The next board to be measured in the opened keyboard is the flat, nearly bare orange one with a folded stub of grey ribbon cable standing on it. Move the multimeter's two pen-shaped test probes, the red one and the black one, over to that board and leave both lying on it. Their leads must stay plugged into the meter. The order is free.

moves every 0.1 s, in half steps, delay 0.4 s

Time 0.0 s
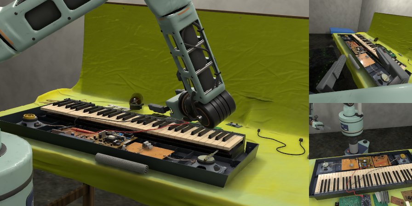C514 R509572563455515588579462547080e487486487

hold
Re502502488
Re504506470
Re509512453
Re509514443
Re509516441
R493498503496502499460e504512448
R484502514490504502460e495496469
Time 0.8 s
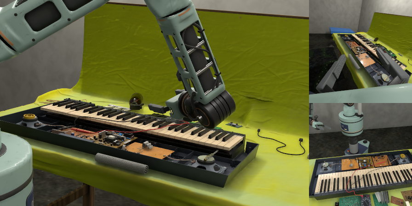C514 R509572563455515588579462547080e487486486

R471504530479506505464e482474499
R457508546469510507500
R445512556463512507500
R438514562459514506500
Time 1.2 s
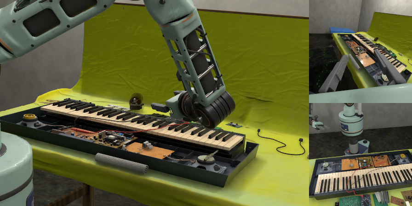C514 R509572563455516588580462547054e489489476

R438516563457516506500
R437518567455516503500
R435522571455518501500
R432524575456520497500
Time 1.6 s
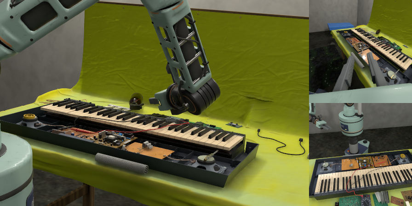C514 R502574571459530586584474548030e485483479

R430526576456522495500
R430526578456522493500
R431528583459524492500
R430532589463528490500
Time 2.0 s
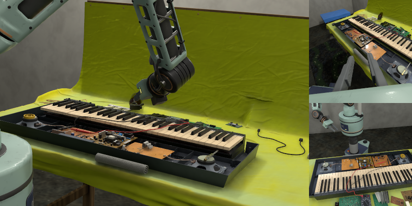C514 R491577583466550580589488545030e476473490

R430534593468532487500
R429536597470534485500
R431538599474536486500
R432540601480540487500e483528586
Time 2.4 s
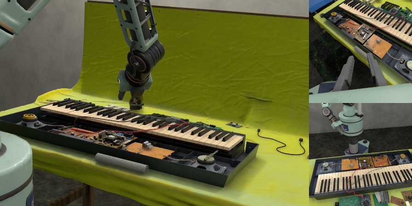C514 R480582596478569569594495535030e465466504

R437542600484542487500e511548576
R439542598488544488500
R443542597492546489500
R446542593496546487500
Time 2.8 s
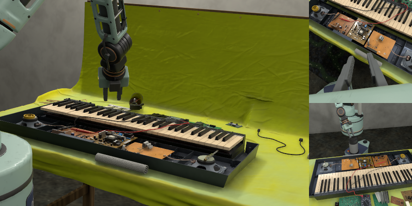C514 R468588613496581558598492517030e456465520

R450540590500548488500
R455540584504548488500
R457540583505548491500
R460542577507546491500
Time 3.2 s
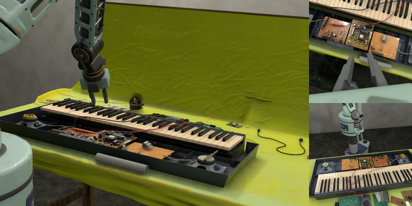C514 R458596630515585550599487492030e457473534

R465540574509546493500
R467540570509546493500
R470538566511546494500
R470536562513546494500
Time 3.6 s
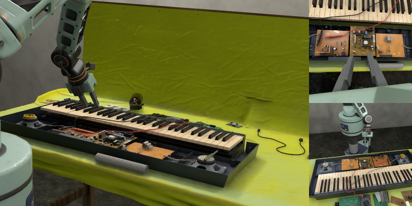C514 R451603644534583545592481466030e451485551

R471536558515546494500
R473534557515546494500
R476534553515544494500
R478532549517544494500
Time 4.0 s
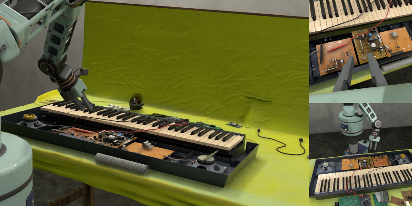C514 R446610656548579538579481441030e442497565

R482528542519542495500
R484526540521542495500
R484526540521542495500
R482526538521542495500
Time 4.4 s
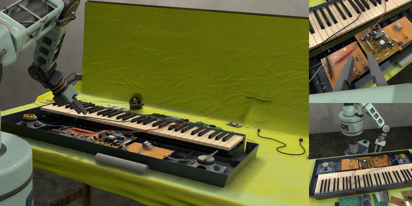C514 R441616665559575530560484421030e432511576

R483524532517538496500
R488518525515528496500
R492512515509518497500
R497506510506510499500
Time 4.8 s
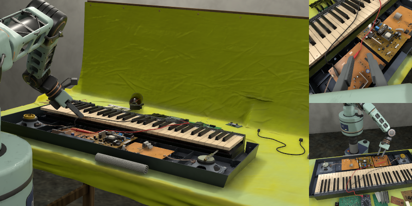C514 R439620673568570522538493408030e422526582

hold
hold
hold
hold
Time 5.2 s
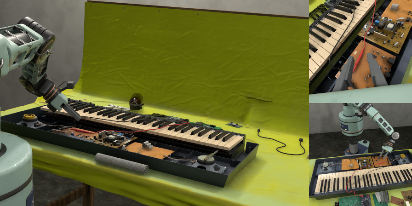C514 R437624677572567516522499403030e413540585

R508514503500500500496
R517528507500498500500
R525544510500496498500
R528548512500494498500
R523546509
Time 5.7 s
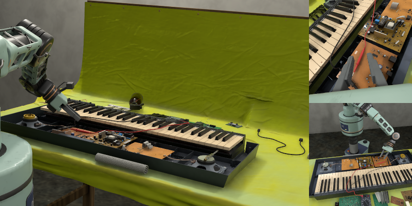C514 R437624677572567516521500402030e412541585

R517540509
R507534505
R504530501500500500495
R500520500
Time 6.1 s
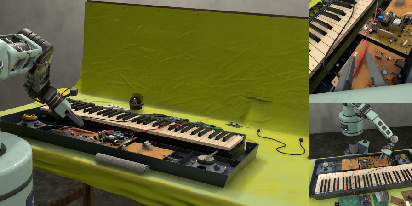C514 R441631679573567517523500403026e412548585

R500510500
R500502502
hold
R500502500
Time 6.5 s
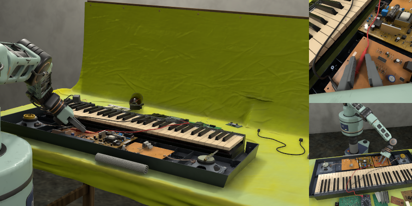C514 R442637679572567518524500403021e410555585

R500502500500498500490
R500502500500498500490
R500502500500500500490
hold
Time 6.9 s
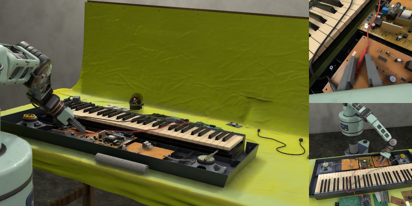C514 R442637680573567518524500403021e410557584

hold
R500502498500500500494
hold
hold
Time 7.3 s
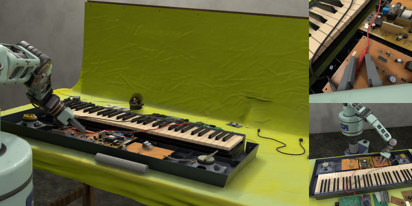C514 R442637680573566518524500403015e410557584

R500496500
R500480500500500500497
R500458500
R500434500
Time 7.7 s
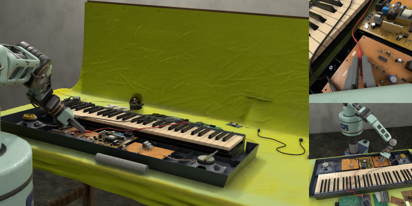C514 R442638680572567518524500403008e410557584

R500422500
R500428498
R500440498
R498464498
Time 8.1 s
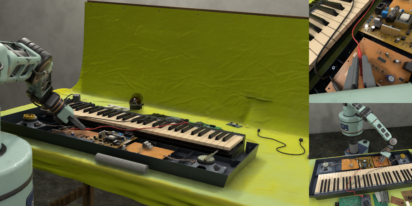C514 R442634680572567518524500403008e411555585

R498482500
hold
hold
hold
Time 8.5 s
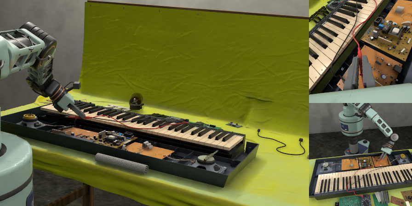C514 R442623680572567518524500403008e414543585

R518498487500498500500
R540496474
R571494456500496500500
R591494443500494500500
R605494433500494500500
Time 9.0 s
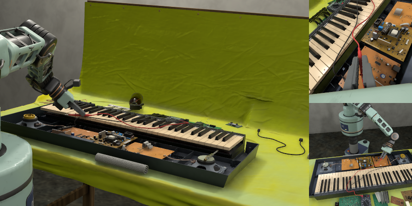C514 R442621680572567518524500403008e414542585

R610494427500494502500
R610494427
R612494428500494500500
R612494428500494500500
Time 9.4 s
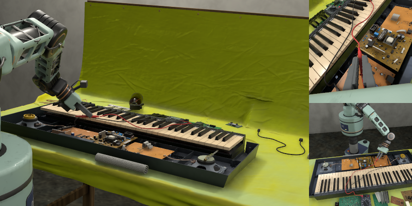C514 R451621674572566519526500403008e424532583

R612494428500494500500
R612494428
R612494428498494500500
R612494428498494500500
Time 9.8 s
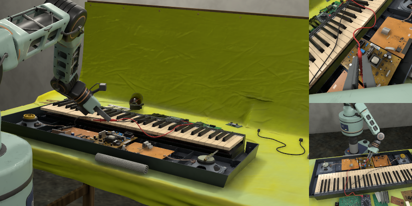C514 R470620662571567522529500404008e438520576

R610496427500494500500
R605506431500494500500
R596522438500494500500
R572546454
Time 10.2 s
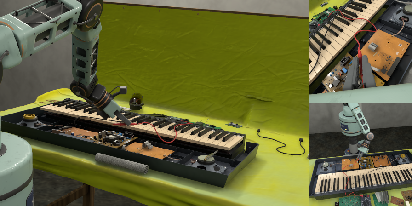C514 R489619650571567524532500405008e450512569

R543568470
R518574487
R507566495
R502552498
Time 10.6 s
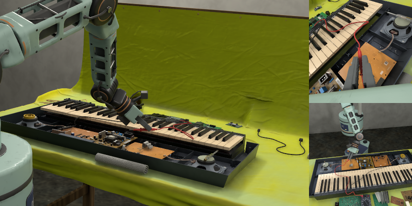C514 R507620638570567527536500407008e459508561

R500540500500500500510
R498526500
R500512500
hold
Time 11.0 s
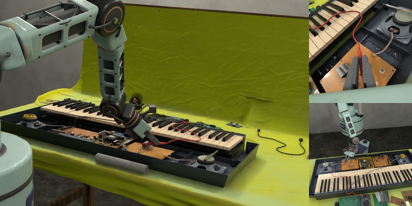C514 R512632635569567527537500407008e463516561

hold
hold
hold
hold
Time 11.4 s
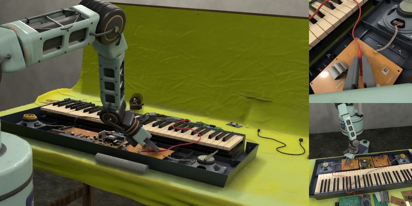C514 R512637635569567527537500407008e464521562

hold
hold
hold
hold
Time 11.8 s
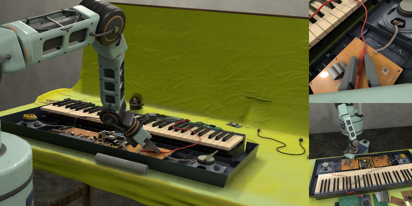C514 R512637635569567527537500407018e464521562

R500476500
R500452500500500500512
R498422502
R489408504
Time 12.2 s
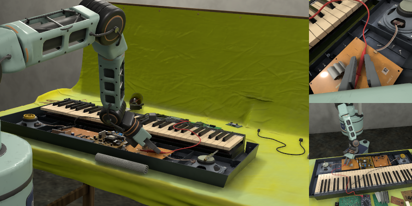C514 R512637635569567527537500407018e464521562

R458420522500494500500e473436494
R423442539500486500500e460452508
R395472555500482500500
R386490562500480500500
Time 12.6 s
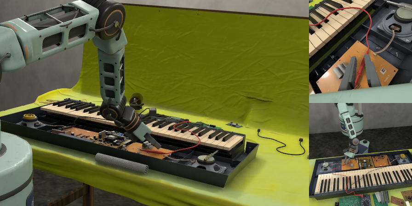C514 R512631635569567527537500407022e463516561

R382502561500480500500
R379506563500480500500
R377506564500480500500
R379506565500480500500
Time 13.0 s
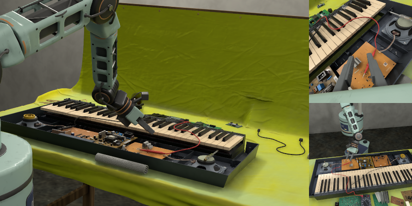C514 R502620640567567531542500409030e458507561

R379508563500480500500
R379506563500480500500
R379506563500480500500
R379508563500480500500
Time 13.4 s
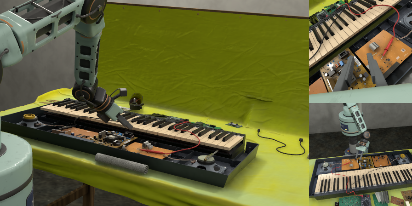C514 R482621651563567539552500415030e450508567

R377506564502480500500
R377506564502480500500
R379506563500478500500
R379506563500478500500
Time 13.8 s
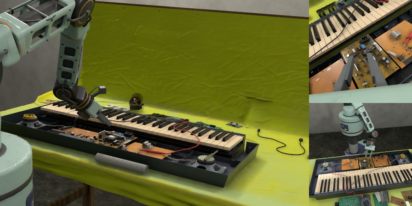C514 R462622662559567546562499421030e441512572

R382506559500480500500
R388506556500482500500
R410504545500486500500
R434502533502488500500
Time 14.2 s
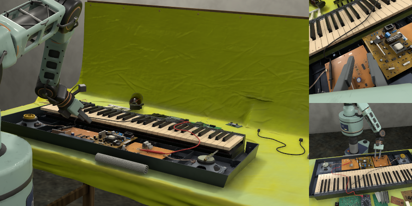C514 R442623673553567552571500429030e432517577

R461500518
R480500509
R493498505500498500500
hold
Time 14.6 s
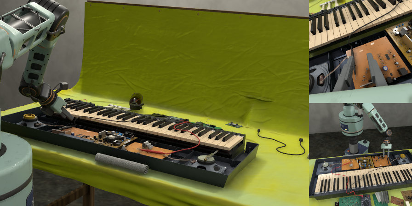C514 R424624682547567557578499437030e422523581

hold
hold
R506520511500500500491
R513538520500498500500
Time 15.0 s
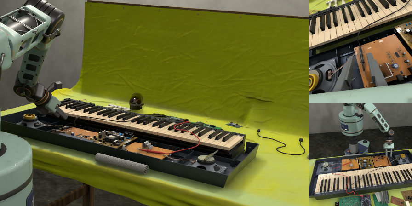C514 R419625685545567559580500439030e420524582

R518554527
R518554527500496500500
R511550518
R505542509
R502526502
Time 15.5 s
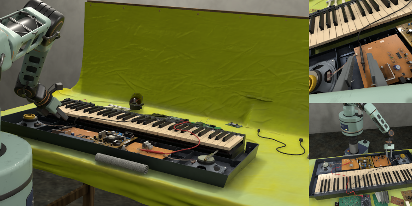C514 R420627686545567559580500440030e420527583

R500512500
hold
R500502500500500500485
hold
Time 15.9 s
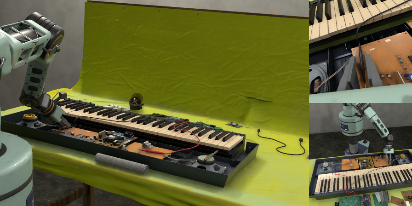C514 R422636690544567560581500441021e419537584

hold
hold
R500500500
hold
R500494500
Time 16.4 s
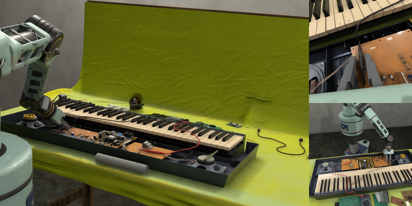C514 R422637690544567560581500441020e419538584

R500478500500500500497
R500458498
R500436498
R498424500
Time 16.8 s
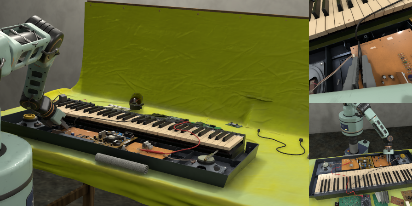C514 R422638690544567560581500441007e419538584

R498428500
R500442500
R502464498
hold
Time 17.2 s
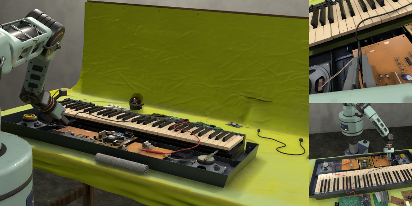C514 R422631690544567560581500441007e420534584

R500492500
hold
hold
hold
